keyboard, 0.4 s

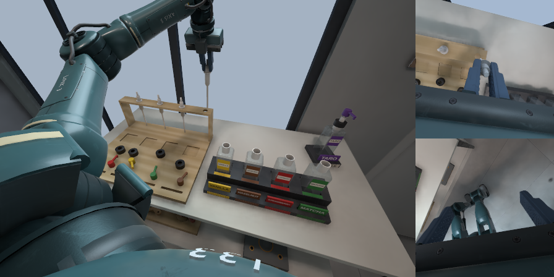R 468 185 -69, 0 100 0, 51 0 -86, 110. L -1 180 608, 10 94 32, 96 0 -29, 14. Base. Head 39 40. Camera 1336, 0 65 76, 100 0 0

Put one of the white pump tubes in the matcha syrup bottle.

L> d76 r18 s63 e10 x14
